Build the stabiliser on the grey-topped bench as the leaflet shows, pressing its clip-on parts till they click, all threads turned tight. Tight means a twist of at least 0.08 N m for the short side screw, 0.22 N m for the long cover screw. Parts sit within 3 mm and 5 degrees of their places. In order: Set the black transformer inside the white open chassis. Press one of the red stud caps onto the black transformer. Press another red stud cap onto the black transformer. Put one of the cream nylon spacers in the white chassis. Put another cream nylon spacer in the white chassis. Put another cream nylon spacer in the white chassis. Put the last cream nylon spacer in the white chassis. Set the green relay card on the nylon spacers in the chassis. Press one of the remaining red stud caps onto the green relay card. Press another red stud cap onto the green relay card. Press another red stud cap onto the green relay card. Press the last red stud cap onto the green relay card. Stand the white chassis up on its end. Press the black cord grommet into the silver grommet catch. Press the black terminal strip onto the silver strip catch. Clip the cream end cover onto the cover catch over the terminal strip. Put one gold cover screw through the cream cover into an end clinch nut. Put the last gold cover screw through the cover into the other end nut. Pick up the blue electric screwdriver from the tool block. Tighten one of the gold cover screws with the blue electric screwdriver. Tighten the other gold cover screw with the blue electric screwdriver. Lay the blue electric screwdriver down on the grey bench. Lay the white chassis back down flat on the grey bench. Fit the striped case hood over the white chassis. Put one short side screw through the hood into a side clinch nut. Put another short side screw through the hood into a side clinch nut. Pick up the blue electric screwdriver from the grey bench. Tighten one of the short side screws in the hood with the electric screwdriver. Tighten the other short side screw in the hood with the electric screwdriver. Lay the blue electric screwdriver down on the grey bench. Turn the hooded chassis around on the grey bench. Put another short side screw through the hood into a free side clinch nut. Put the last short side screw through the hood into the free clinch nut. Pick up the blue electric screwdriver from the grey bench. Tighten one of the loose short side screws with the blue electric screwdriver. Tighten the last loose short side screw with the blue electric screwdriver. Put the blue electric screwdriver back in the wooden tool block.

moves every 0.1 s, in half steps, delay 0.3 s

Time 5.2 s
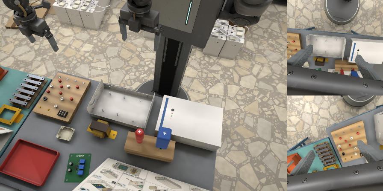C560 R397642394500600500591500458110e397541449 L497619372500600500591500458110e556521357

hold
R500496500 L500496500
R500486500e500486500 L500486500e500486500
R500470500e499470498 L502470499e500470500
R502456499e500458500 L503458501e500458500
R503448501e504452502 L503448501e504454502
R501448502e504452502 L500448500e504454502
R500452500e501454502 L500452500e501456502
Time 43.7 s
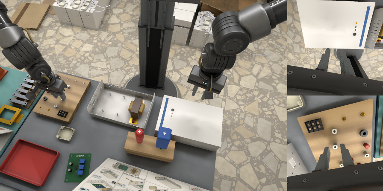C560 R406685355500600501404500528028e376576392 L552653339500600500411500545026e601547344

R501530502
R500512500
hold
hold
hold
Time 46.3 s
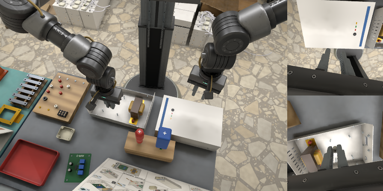C560 R467678339500600500404500529011e419578362 L552653339500600500411500545026e601547344

R498512501
hold
hold
R498510501
R497520502498500501500
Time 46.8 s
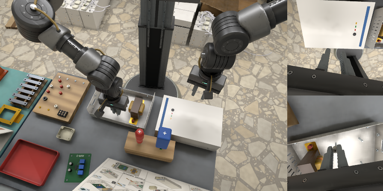C560 R470688338500600500404500529011e425585361 L552653339500600500411500545026e601547344

R497526502
R498524501
R500524500
R500522500
R500518500
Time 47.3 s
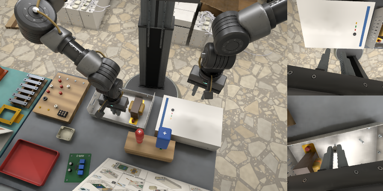C560 R470692338500600499404500529011e425587361 L552653339500600500411500545026e601547344

R499510498
R500504500
hold
hold
R500500500500500500513
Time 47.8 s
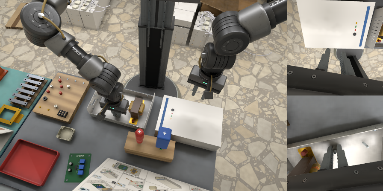C560 R470696338500600499404500529011e426591362 L552653339500600500411500545026e601547344

R500498500
hold
hold
hold
hold
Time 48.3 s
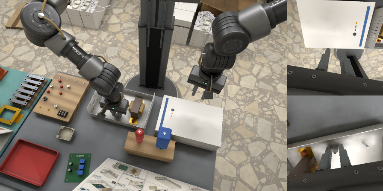C560 R470696338500600499404500529024e426591362 L552653339500600500411500545026e601547344

hold
R500472500
R498444501
R497420502
R488416511500500500504
R459434525
R427464545e421466527
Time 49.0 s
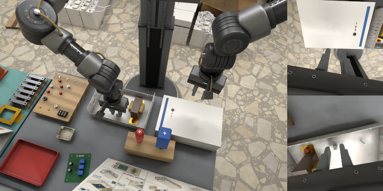C560 R470691338500600498404500529024e425587361 L552653339500600500411500545026e601547344

R406486557e406476539
R401496557
R399502561
R404500558
R404500558503500501500
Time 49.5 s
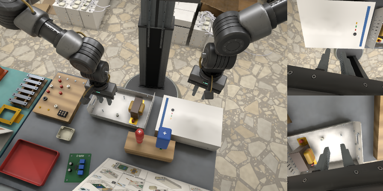C560 R457677346500600498404500529028e408576366 L552653339500600500411500545026e601547344

R404500558
R403500556e422486577
R403502556
R415510550
R431520542
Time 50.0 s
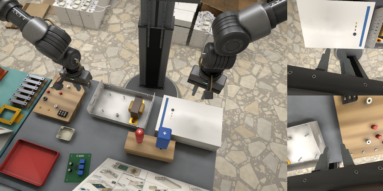C560 R430677361500600499404500529028e383575383 L552653339500600500411500545026e601547344

R457532526
R480540513
R494528502
hold
R502500499
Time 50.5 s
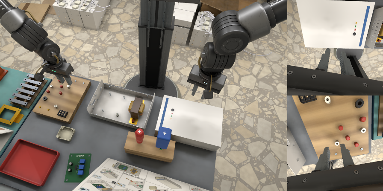C560 R410681373500600499404500529028e369575400 L551652339500600500411500545026e601547344

hold
hold
hold
R502512499502500499500
R502522499
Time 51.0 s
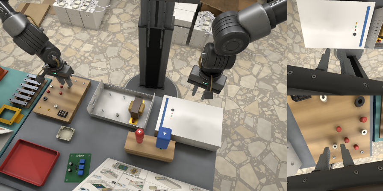C560 R409684373500600499404500529028e369578401 L552653339500600500411500545026e601547344

R500526500
R500520500500500500472
R501512502
R501506502
hold
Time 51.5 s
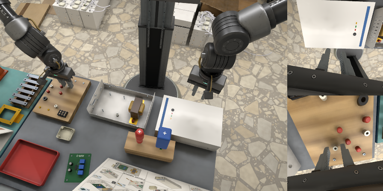C560 R410688373500600500404500529028e370580400 L552653339500600500411500545026e601547344

hold
hold
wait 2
R500472500e499476498
R503444498e496460501
R523430494
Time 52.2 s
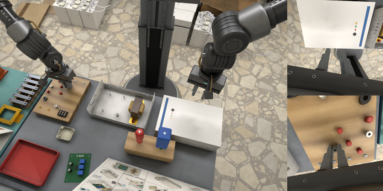C560 R410690373500600500404500529012e371581400 L552653339500600500411500545026e601547344

R548434492
R576456485
R596484481
R608498478
R608502478502500499500e583508415
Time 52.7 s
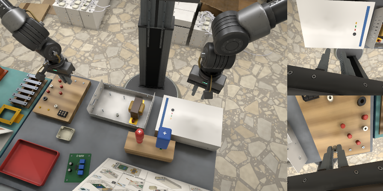C560 R414677372500600499404500529012e371573398 L551653339500600500411500545026e601547344

R606502479
R605500480
R607498480
R606498479
R606500479
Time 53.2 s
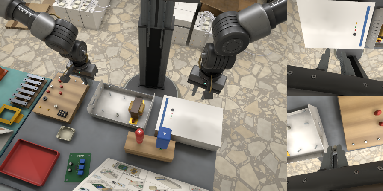C560 R441675367500600501404500529012e390574377 L552653339500600500411500545026e601546344

R602506479e598510456
R584528484e585524469
R558554490e562544485
R528562495e532548498
R506552498
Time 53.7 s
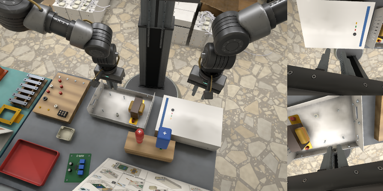C560 R469676362500600501404500529012e415578363 L552653339500600500411500545026e601547344

R497530499
hold
hold
hold
R501510502
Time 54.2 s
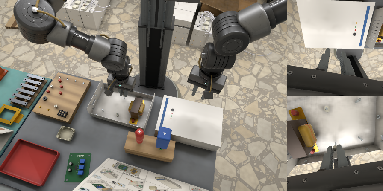C560 R477688361501600501404500529012e425587362 L552653339500600500411500545026e601546344

R499522503498500501500
R498528501
R498524501
R500524500
R500522500
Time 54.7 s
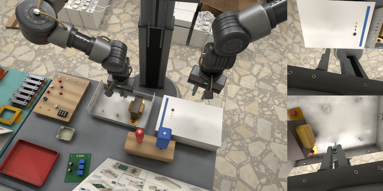C560 R477690361500600500404500529012e425589362 L552653339500600500411500545026e601547344

R500518500
R500510500
hold
R500504500
hold
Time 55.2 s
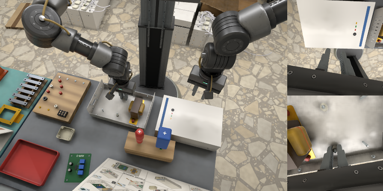C560 R477696361500600500404500529012e426594363 L552653339500600500411500545026e601546344

hold
R500502500500500500512
R500500500
hold
hold
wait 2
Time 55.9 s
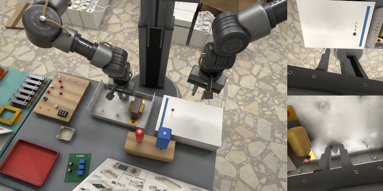C560 R477697361500600500404500529024e426594363 L552653339500600500411500545026e601547344

R500498500
hold
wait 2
R501474502
R500446500
R497422499
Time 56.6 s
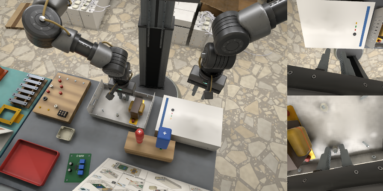C560 R477696360500600500404500529024e426593363 L552653339500600500411500545026e601546344

R490416500500500500504e484434491
R457432493500504500500
R423458487500506500500
R398482482500508500500
R391496482500508500500
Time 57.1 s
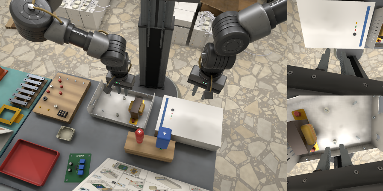C560 R476682361500600499404500529024e423583361 L552653339500600500411500545026e601547344

R388500481500508500500
R391500482500508500500e423484547
R393500481501510502500
R393500481501510502500
R391498482500508500500
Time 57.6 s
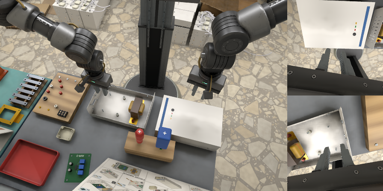C560 R451676356500600499406501535028e401576370 L551653339500600500411500545026e601547344

R390500480500508500500
R390500480500508500500
R394502482500508500500e464492536
R411512486500508500500e476496526
R433524487
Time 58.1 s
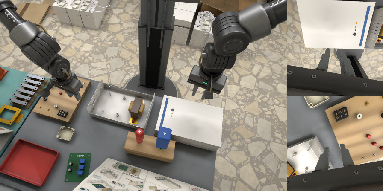C560 R423676350500600500410500543028e384573383 L552653339500600500411500545026e601547344

R458536492498504501500
R481540496498502501500
R494526499
hold
hold
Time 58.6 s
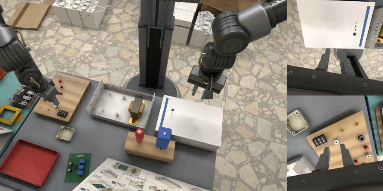C560 R402681346501600500412501548028e378574389 L552653339500600500411500545026e601547344

hold
hold
R500512500
R498524501
R499528503503500501500
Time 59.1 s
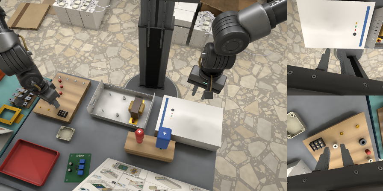C560 R401684346500600500412500548028e378576389 L552653339500600500411500545026e601547344

R500522500
R502512499
hold
hold
R499500503498500501472
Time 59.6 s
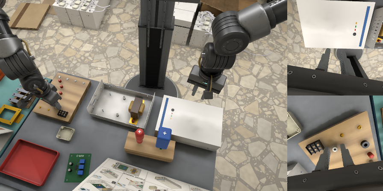C560 R401689346500600501412500548028e380580387 L552653339500600500411500545026e601547344

hold
R500502500
hold
hold
hold
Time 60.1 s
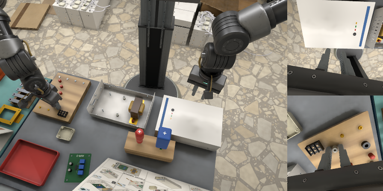C560 R401690346499600500412499548012e380580388 L552653339500600500411500545026e601547344

R500476500
R503448501
R518428498500498500500
R538428499502496499500
R568452497502492499500
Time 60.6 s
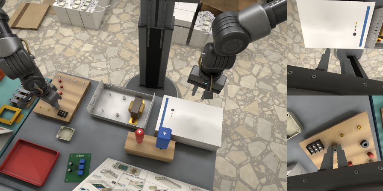C560 R401687346499600500412499548011e380579388 L552653339500600500411500545026e601547344

R592482496500490500500e537490458
R602498494501488502500e550496449
R604500490500488500500
R604500493500488500500
R603500495500488500500
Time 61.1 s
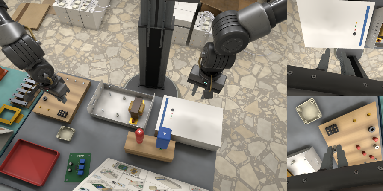C560 R417675346499600500410500543011e382571385 L552653339500600500411500545026e601547344

R603502495500488500500
R598508494500488500500
R576534495500492500500
R548560496500496500500e546538479
R522564500
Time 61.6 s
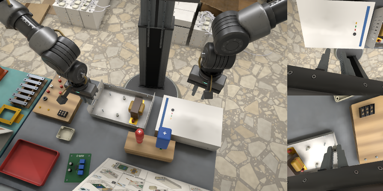C560 R444675344499600500405499532011e398573371 L552653339500600500411500545026e601546344

R506550501
R498528501
hold
hold
R500498500500498500500
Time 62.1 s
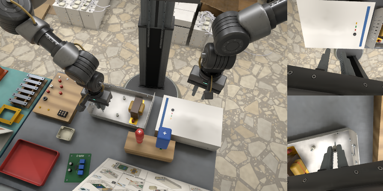C560 R453688344499600500404499529011e409582366 L552653339500600500411500545026e601547344

hold
R500500500500500500500
R500502500
R501510502
R501520502
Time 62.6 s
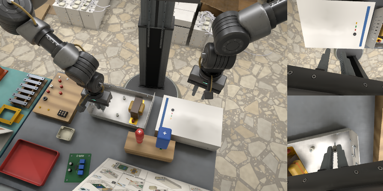C560 R453688344499600500404499529011e409583366 L552653339500600500411500545026e601547344

R501524502
R501524502
R500524500
R500522500
R500516500499500498500
